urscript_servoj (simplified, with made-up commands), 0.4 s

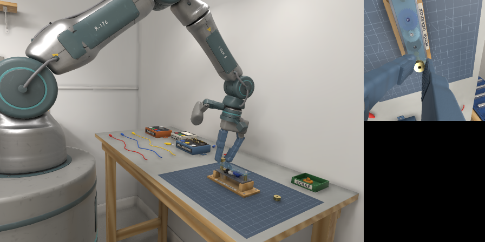R joints 4 44 94 5 52 -72, 582 -22 76, -16 8 -98, -89 42 18, 17. Torso joints 243. Base. Camera 35 -643 344, 52 84 -17, 85 -52 4
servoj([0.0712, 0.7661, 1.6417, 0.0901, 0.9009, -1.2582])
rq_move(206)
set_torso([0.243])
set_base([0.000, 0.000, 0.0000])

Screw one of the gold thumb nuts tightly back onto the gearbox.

servoj([0.1094, 0.7221, 1.7369, 0.2676, 0.7407, -0.4319])
rq_move(255)
set_base([0.000, 0.000, 0.0001])
